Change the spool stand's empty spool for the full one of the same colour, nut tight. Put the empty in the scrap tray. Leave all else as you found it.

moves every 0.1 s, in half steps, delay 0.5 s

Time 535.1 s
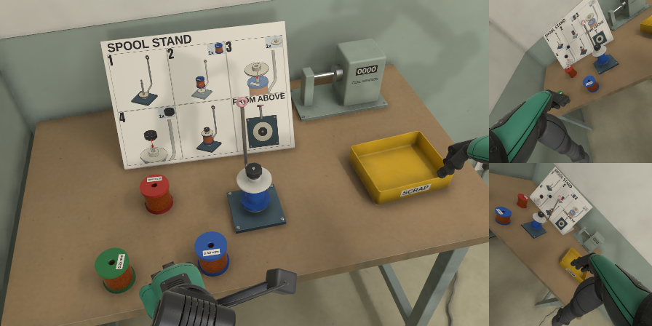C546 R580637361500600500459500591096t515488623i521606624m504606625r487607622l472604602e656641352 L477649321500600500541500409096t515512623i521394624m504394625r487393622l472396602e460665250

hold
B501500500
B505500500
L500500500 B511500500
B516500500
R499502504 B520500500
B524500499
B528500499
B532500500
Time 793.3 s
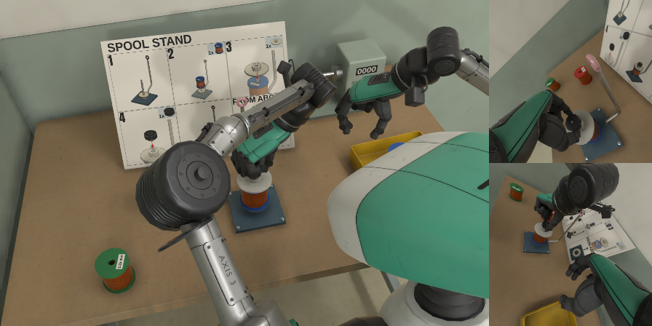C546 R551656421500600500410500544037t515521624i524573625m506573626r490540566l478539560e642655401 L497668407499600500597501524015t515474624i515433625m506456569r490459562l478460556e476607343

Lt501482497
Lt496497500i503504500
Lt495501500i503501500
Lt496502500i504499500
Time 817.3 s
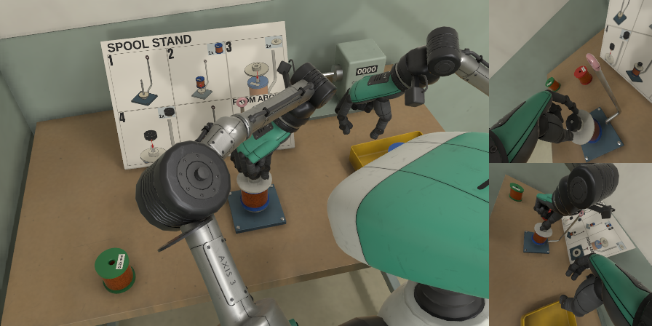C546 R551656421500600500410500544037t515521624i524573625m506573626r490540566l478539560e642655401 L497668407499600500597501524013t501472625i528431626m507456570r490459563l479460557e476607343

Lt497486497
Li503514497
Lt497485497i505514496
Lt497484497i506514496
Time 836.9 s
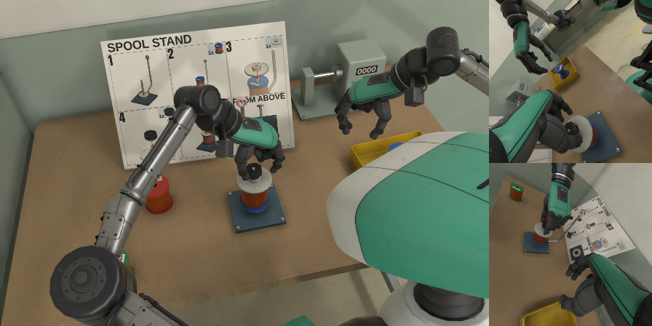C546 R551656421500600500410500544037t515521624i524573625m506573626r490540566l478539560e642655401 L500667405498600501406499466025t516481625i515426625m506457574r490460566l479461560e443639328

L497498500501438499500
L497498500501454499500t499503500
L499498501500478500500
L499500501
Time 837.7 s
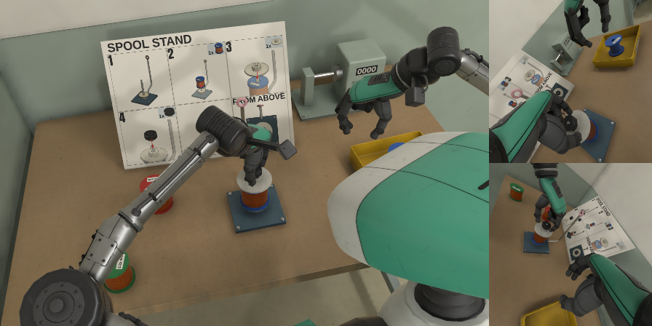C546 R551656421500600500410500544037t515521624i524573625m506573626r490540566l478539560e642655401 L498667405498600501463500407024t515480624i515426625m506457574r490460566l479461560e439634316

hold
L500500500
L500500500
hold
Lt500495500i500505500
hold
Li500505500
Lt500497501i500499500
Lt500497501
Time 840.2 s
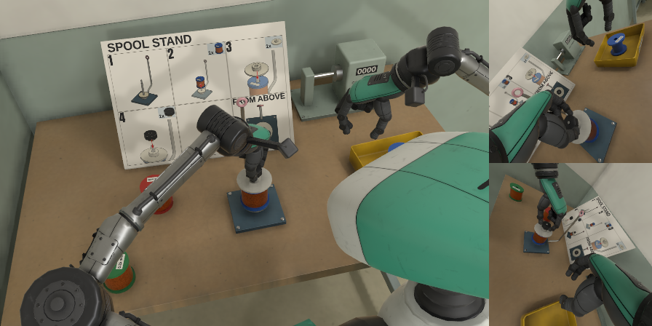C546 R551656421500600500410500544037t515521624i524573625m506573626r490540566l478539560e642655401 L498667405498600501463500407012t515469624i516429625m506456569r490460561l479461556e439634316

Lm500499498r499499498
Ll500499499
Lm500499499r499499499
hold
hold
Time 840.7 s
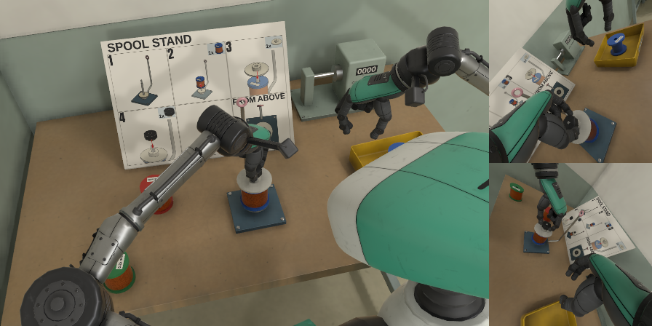C546 R551656421500600500410500544037t515521624i524573625m506573626r490540566l478539560e642655401 L498667405498600501463500407011t515469624i516430625m506456565r491459558l479460553e439634316

L500498500500502500500
L500498500500510500500
L500498500500518500500
L499498499500522500500
L499498499500522500500
L499500501500520500500
L500500500500522500500
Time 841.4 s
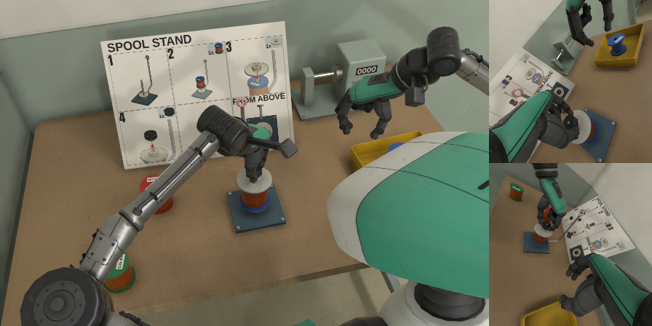C546 R551656421500600500410500544037t515521624i524573625m506573626r490540566l478539560e642655401 L498667405498600501463500407011t515469624i516430625m506455563r490458556l478459551e439634316

L501498499500522500500
L500500500500522500500t498489496r500499500
L500500500500522500500
L500498500500522500500
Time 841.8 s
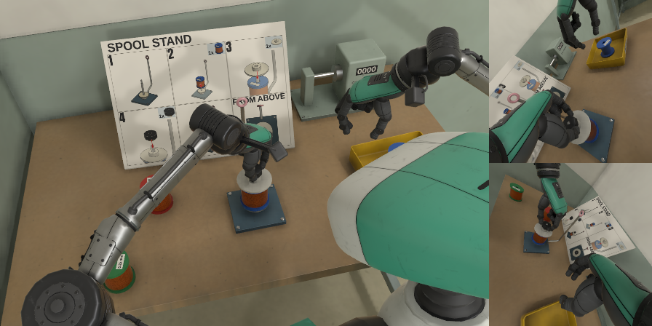C546 R551656421500600500410500544037t515521624i524573625m506573626r490540566l478539560e642655401 L498667405498600501449500414010t516468624i516431625m506455563r490458556l478459551e439636317

L499498501500522500500
L500498500500522500500
L501498499500522500500t496490497
L500498500500522500500
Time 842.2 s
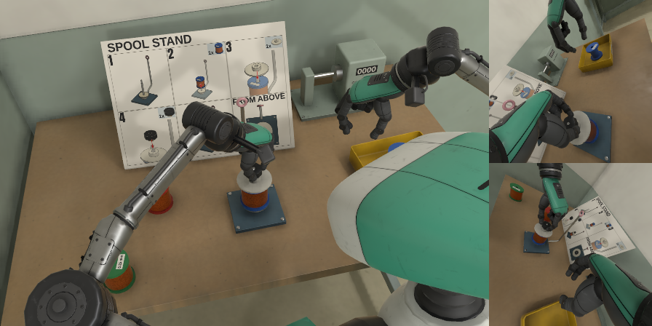C546 R551656421500600500410500544037t515521624i524573625m506573626r490540566l478539560e642655401 L498667405498600501436500423009t517468624i516433625m506455563r490458556l478459551e439637318

L499498501500522500500t496488497i500508498
L499498499499522501500i500506498
L500498500500522500500
L499500501500522500500
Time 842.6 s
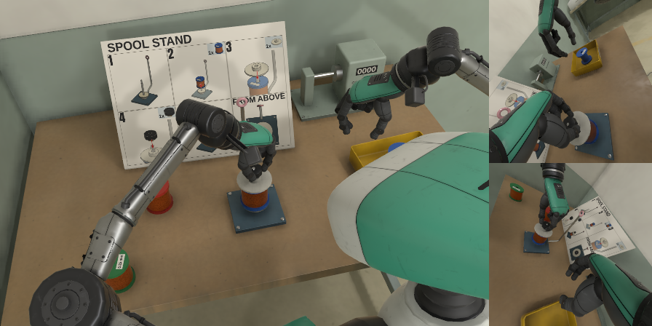C546 R551656421500600500410500544037t515521624i524573625m506573626r490540566l478539560e642655401 L498667405498600502425500434008t518467623i516433625m506455563r490457556l478459551e439639319

L501498501500522500500
L501498501500522500500
L501500501500522500500
L501498501500522500500t496491497
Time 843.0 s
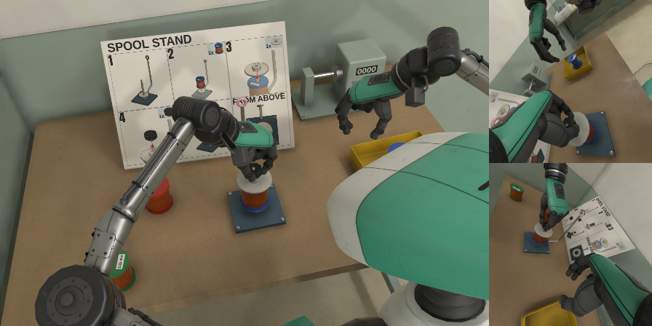C546 R551656420500600500410500544037t515521624i524573625m506573626r490540566l478539560e642655401 L498667404498600502415499447004t517465623i516437624m506455563r490457556l478459551e440641322

L501498501499522501500
L501498501499520501500
L503498503500512500500t495492497
hold
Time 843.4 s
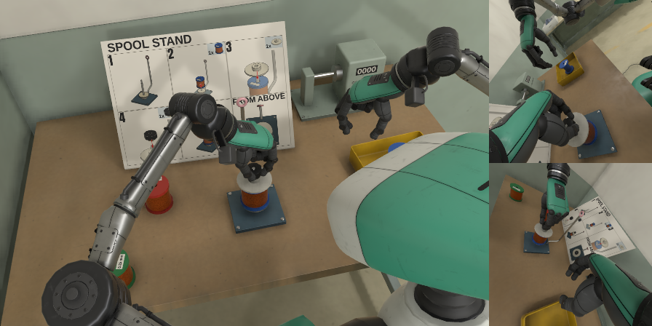C546 R551656420500600500410500544037t515521624i524573625m506573626r490540566l478539560e642655401 L498667403499600502408499462002t517464623i516439623m506455563r490457556l478459551e441642324

hold
L503500503500508500500t499491497i500505499
L501500501500536500500
L500498500499564501500t499491497
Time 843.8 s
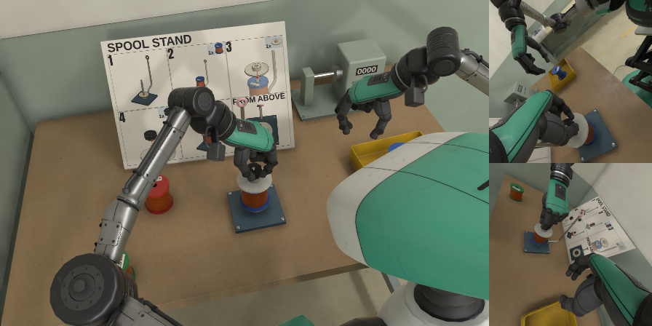C546 R551656420500600500410500544037t515521624i524573625m506573626r490540566l478539560e642655401 L498667403498600501403499477000t517463623i516440623m506455563r490457556l478459551e443643327

L500498497499576501500t498491497
L500498497500570500500i501502500
L500498500499560499500i500502500
L500500497499556501500
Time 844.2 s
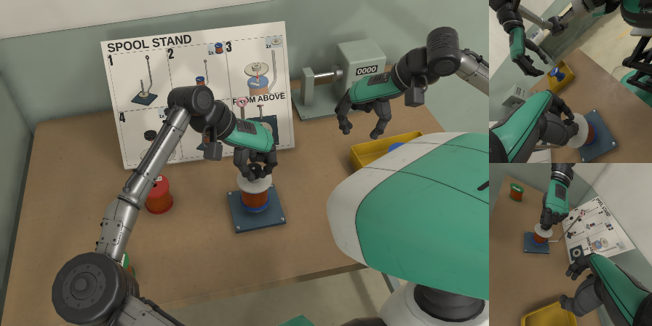C546 R551656420500600500410500544037t515521624i524573625m506573626r490540566l478539560e642655401 L498667403499600502402499480000t517462623i516441623m506455563r490457556l478459551e443643328

L500500500500498500500t497495499i500503499
hold
L500498500i501504499
Lt498496499i501505499
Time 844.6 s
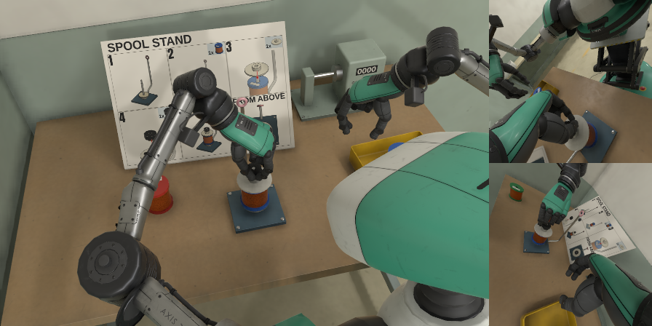C546 R551656421500600500410500544037t515521624i524573625m506573626r490540566l478539560e642655401 L497667403499600502404499529000t519457622i517444623m506455562r490457556l478459551e450644338

hold
hold
Lt497499499i500502499m500500502r500500501l500500501
Lt496512502i499493501m500500504r500500503l500500503
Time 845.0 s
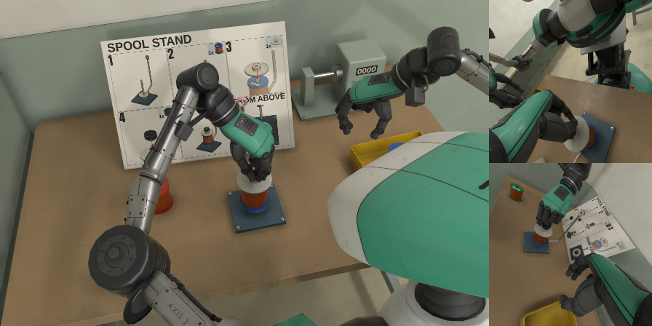C546 R551656421500600500410500544037t515521624i524573625m506573626r490540566l478539560e642655401 L497667402500600502407500538000t519454621i516443623m506455562r490457556l478459551e452645340

Lt496523503i498485502m500500507r500502508l501502506
Lt496526503i499484502m500501509r500501504l500501504
Lt495526501r500500502
Lt495519499m500501504r500500502l500500502
Lt499504500m500500502r500500502
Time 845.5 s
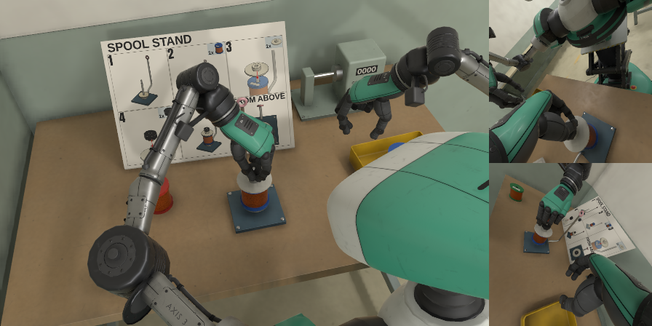C546 R551656421500600500410500544037t515521624i524573625m506573626r490540566l478539560e642655401 L497667402500600502407499537000t519455622i517443624m506455563r490457556l478459552e452645340

Lt500497500r500500502
Lr500500502l501500501
hold
Lr500501501l501501501
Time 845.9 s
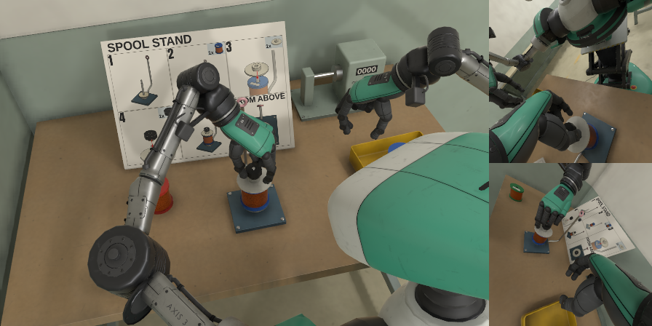C546 R551656421500600500410500544037t515521624i524573625m506573626r490540566l478539560e642655401 L497667403500600502407499537022t516479625i515427626m506456572r490459562l478460556e452645340

Lt500499500r500501501
hold
hold
L499500501500482500500
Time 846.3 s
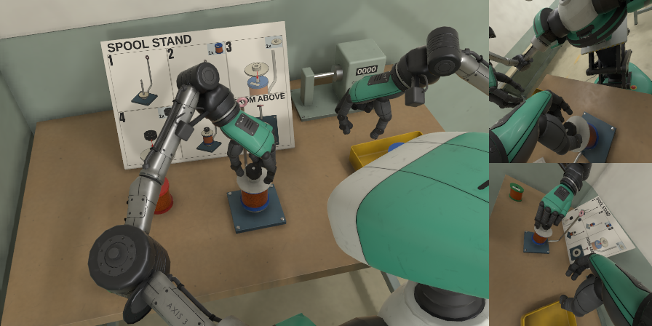C546 R551656421500600500410500544037t515521624i524573625m506573626r490540566l478539560e642655401 L497667403500600502407499537026t515482624i515426626m506456574r490459565l478460559e452645340

L497500503500456500500
L496498504500442500500
L496498504501438499500
L497500503501438499500
L496500502501438499500
L496498502503438500500
